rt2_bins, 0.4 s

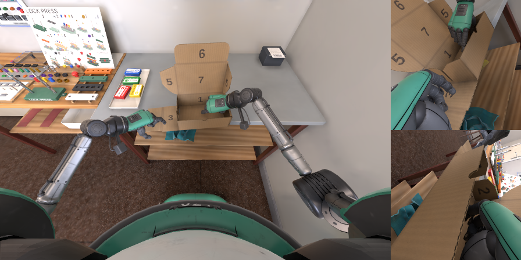R 529 -82 816, 48 2 -87, -4 100 0, 49, tips 14 3 124, 15 91 125, 6 43 74, -10 41 67, -21 39 59. L 415 166 836, 19 -23 -95, -64 71 -30, 49, tips 15 -3 124, 15 -91 125, 6 -44 74, -10 -40 66, -22 -39 60. Base. Head 0 52. Camera 115 0 1306, 53 0 -85, 0 -100 0

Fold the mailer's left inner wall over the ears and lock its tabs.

0 128 128 128 128 128 128 164 128 128 128 128 128 128 128 128 128 128 128 128 128 128 128 97 148 91 76 83 148 125 128 128 128 128 128 128 128 128 128 128 128 128 128 128 128 128 128 128 128 128
